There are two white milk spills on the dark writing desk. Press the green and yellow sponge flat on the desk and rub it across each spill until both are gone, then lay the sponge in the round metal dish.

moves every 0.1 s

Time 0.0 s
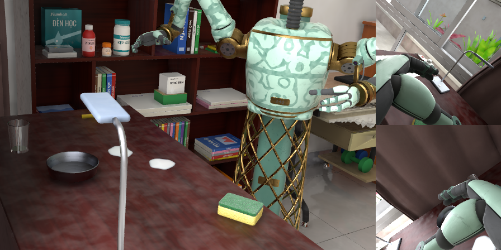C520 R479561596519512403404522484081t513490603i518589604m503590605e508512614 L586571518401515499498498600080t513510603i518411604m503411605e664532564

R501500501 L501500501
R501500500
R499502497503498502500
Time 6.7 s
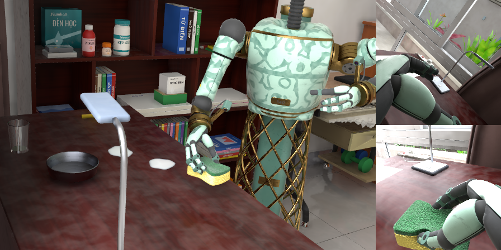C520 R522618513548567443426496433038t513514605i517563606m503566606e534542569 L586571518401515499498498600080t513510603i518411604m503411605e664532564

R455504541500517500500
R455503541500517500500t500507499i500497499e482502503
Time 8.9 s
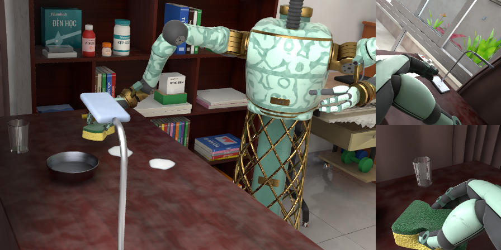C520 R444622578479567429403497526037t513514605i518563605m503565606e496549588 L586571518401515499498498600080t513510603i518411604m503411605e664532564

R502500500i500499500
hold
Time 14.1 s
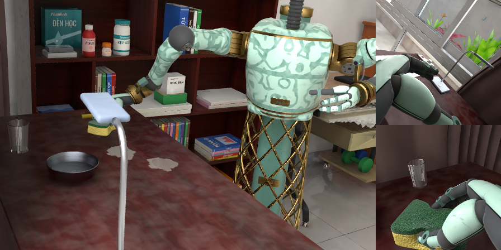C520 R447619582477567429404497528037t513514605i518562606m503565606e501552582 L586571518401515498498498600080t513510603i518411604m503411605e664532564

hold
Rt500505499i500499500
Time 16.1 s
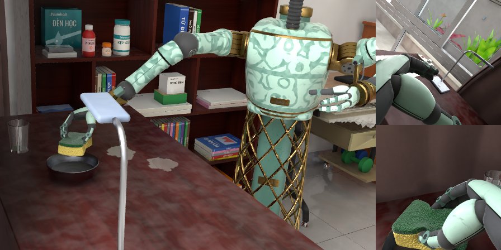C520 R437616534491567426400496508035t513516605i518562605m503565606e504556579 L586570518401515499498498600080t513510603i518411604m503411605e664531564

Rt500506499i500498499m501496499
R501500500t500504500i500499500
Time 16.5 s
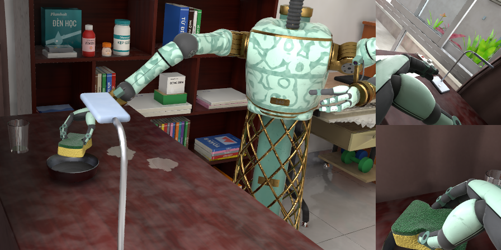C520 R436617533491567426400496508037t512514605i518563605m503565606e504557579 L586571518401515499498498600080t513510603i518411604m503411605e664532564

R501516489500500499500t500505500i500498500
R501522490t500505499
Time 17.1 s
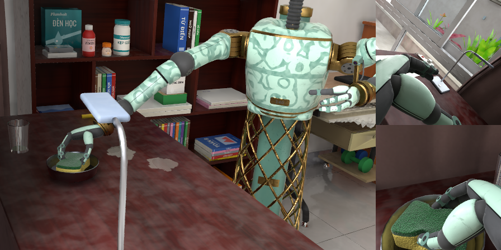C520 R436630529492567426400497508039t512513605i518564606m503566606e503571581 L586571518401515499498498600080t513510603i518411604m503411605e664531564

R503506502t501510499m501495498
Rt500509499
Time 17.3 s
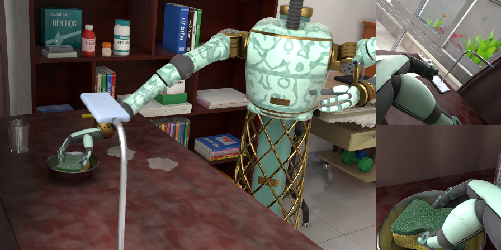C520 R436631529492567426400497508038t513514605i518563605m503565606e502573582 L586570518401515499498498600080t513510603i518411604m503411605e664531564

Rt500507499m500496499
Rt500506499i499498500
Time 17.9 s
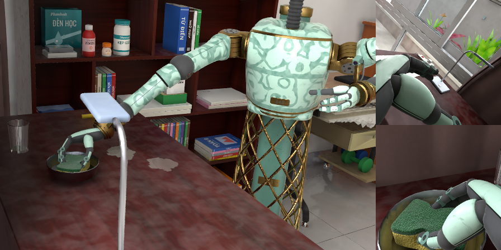C520 R436631529492567426400497508038t513514605i517564606m503565606e503573582 L586571518401515499498498600080t513510603i518411604m503411605e664532564

Rt500509499m501495499
Ri500496499
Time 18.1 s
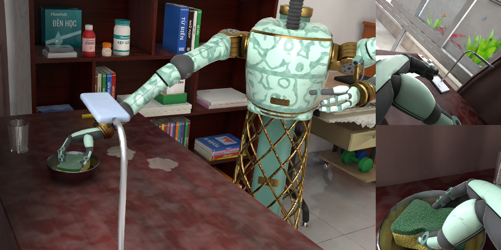C520 R436631529492567426400497508037t513514605i518563605m503565606e503573582 L586571518401515499498498600080t513510603i518411604m503411605e664532564

Rt500509499
hold
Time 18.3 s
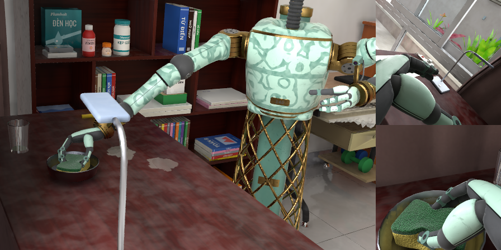C520 R436631529492567426400497508036t513515605i518562605m504565606e503573582 L586571518401515499498498600080t513510603i518411604m503411605e664532564

R503499501t500507499m500496499
R503499501500500501500t500503499i500500501m500498499
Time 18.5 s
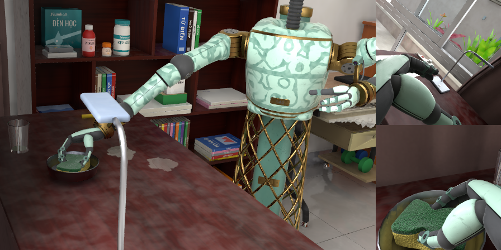C520 R437631529492567426400497508036t513515605i518562605m504565606e503573582 L586571518401515499498498600080t513510603i518411604m503411605e664532564

R503499501t499497500i500505501m500503500
Rt500496500i500505500m500503500
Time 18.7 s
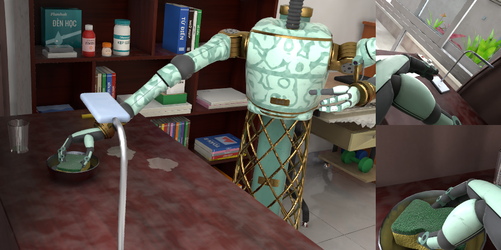C520 R437631529492567426400496508041t513513605i518565606m504567606e503573581 L586571518401515499498498600080t513510603i518411604m503411605e664532564

R503499501t500497500i500504499m500502499
Ri500502499
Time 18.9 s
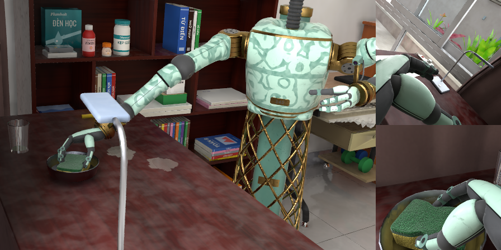C520 R437631529492567426400496508049t513508605i518569605m504570606e503573581 L586571518401515499498498600080t513510603i518411604m503411605e664532564

Rt500498500i500504500m500502499
R503499502i500503500
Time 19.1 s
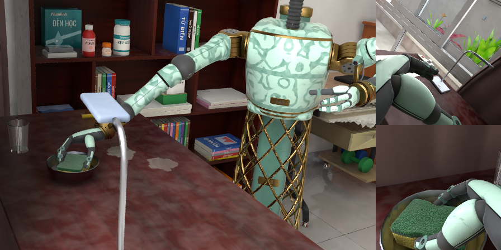C520 R437631529492567426400496508052t513507605i518571605m504572605e503573581 L586571518401515499498498600080t513510603i518411604m503411605e664532564

Rt499497500i500505500m499504500
hold
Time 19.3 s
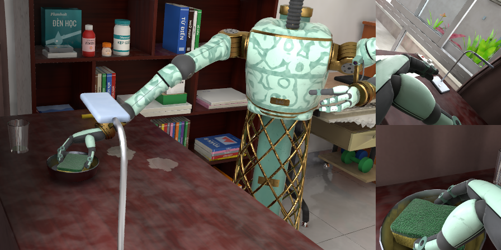C520 R437631529492567426400496508057t513505605i518574605m503574605e504572581 L586571518401515499498498600080t513510603i518411604m503411605e664532564

R503499501t499495500i499506500m500505500
Ri500502500
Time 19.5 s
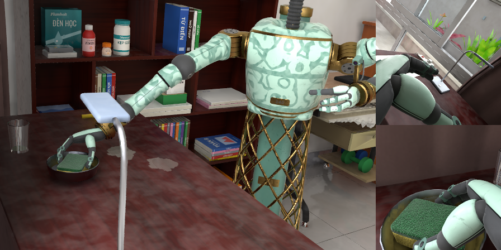C520 R437631529492567426400496508061t512503605i518577605m503577605e504572581 L586571518401515499498498600080t513510603i518411604m503411605e664532564

R503499501t500495499i500503500m500505499
Rt500498500i500501500m500502500
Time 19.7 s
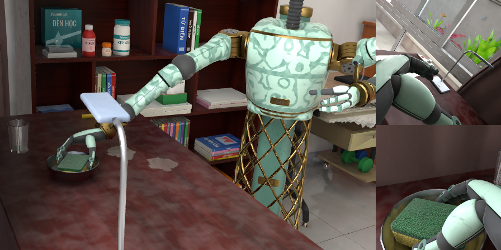C520 R438631529492567426400496508066t512500604i518578605m503579605e504572581 L586571518401515499498498600080t513510603i518411604m503411605e664532564

R503499501t501497500i500503500m500503500
hold
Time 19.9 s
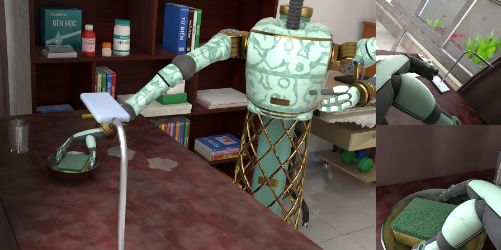C520 R438631529492567426400496508069t512498604i518580605m503581605e504572580 L586571518401515499498498600080t513510603i518411604m503411605e664532564

R503498502
hold
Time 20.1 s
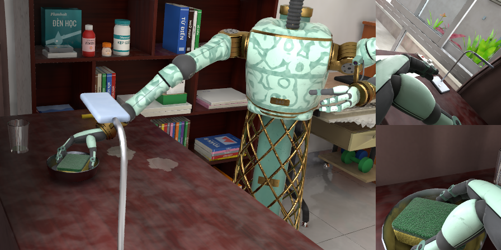C520 R438631529492567426400496508072t513497604i518581605m503582605e504572580 L586571518401515499498498600080t513510603i518411604m503411605e664532564

R502494502
R502486504
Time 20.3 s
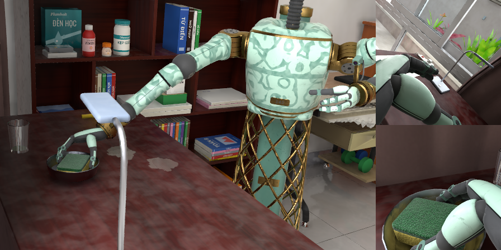C520 R438631529492567426400496508072t513497604i518581605m503582605e504571580 L586571518401515499498498600080t513510603i518411604m503411605e664532564

R503475509t500493499i500505500m500508500
R503463515e504462492
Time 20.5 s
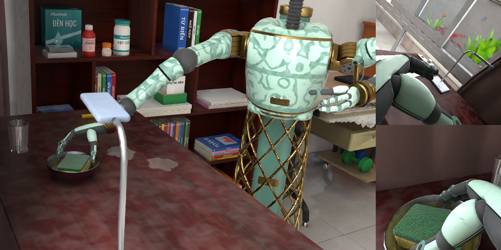C520 R438626530492567426400496508076t513495604i518583605m503584605e505565578 L586571518401515499498498600080t513510603i518411604m503411605e664532564

R504457519t500494499i500506499
R504456522
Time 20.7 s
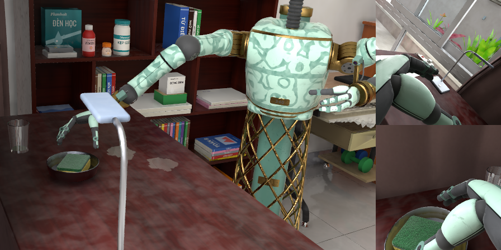C520 R439616534492567426400496508081t513490603i518587605m503589605e506555577 L586571518401515499498498600080t513510603i518411604m503411605e664531564

R504463521
R503473516
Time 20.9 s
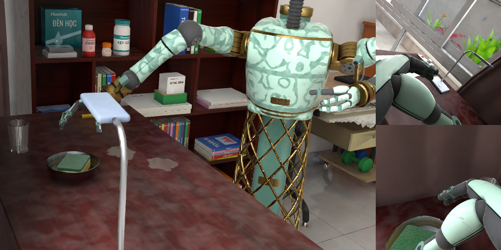C520 R439608539491567426400496508081t513489603i518589604m503590605e506545579 L586571518401515499498498600080t513510603i518411604m503411605e664531564

R502484510
hold
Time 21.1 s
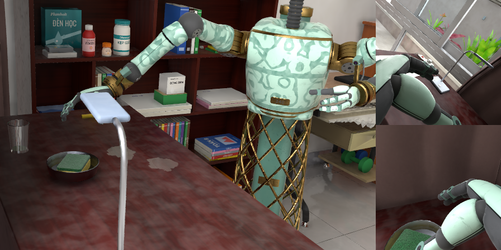C520 R439604541492567426400496508081t513489603i518589604m503590605e506541580 L586570518401515499498498600080t513510603i518411604m503411605e664531564

hold
hold
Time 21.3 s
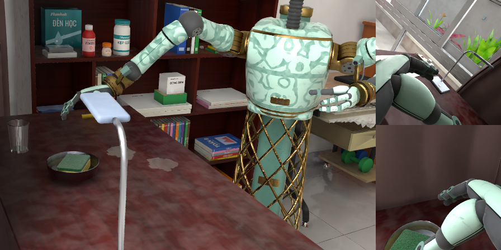C520 R439604541492567426400496508081t513489603i518589604m503590605e506541580 L586571518401515499498498600080t513510603i518411604m503411605e664531564

R501499501
hold
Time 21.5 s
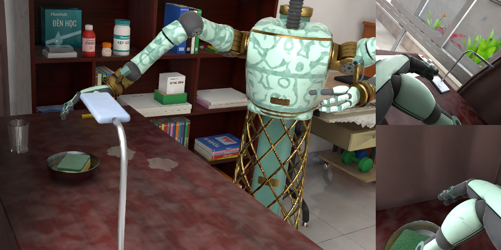C520 R439604541492567426400496508081t513489603i518589604m503590605e506541580 L586571518401515499498498600080t513510603i518411604m503411605e664531564

hold
hold
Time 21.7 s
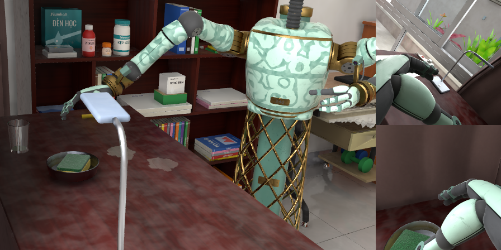C520 R439604541492567426400496508081t513489603i518589604m503590605e506541580 L586571518401515499498498600080t513510603i518411604m503411605e664531564

hold
hold
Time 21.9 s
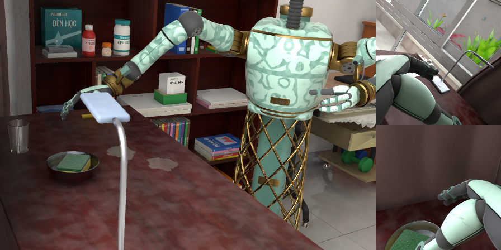C520 R439604541492567426400496508081t513489603i518589604m503590605e506541580 L586571518401515499498498600080t513510603i518411604m503411605e664531564

hold
hold
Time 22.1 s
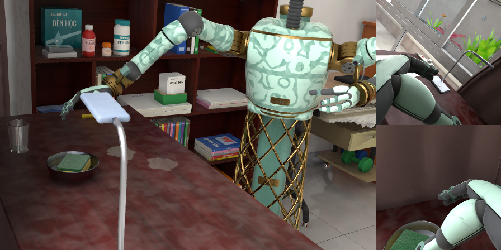C520 R439604541492567426400496508081t513489603i518589604m503590605e506541580 L586571518401515499498498600080t513510603i518411604m503411605e664531564

hold
hold
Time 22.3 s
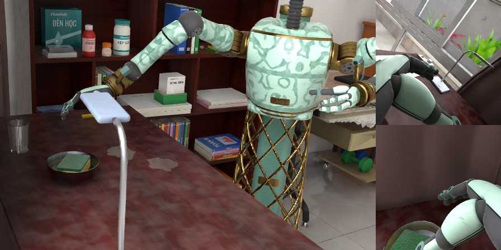C520 R439604541492567426400496508081t513489603i518589604m503590605e506541580 L586571518401515499498498600080t513510603i518411604m503411605e664531564

hold
hold
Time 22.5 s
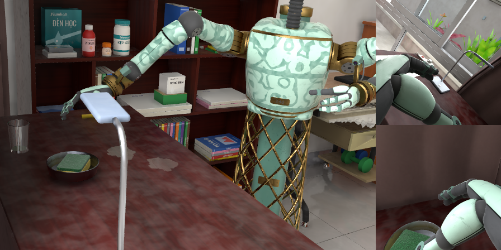C520 R439604541492567426400496508081t513489603i518589604m503590605e506541580 L586571518401515499498498600080t513510603i518411604m503411605e664531564

done
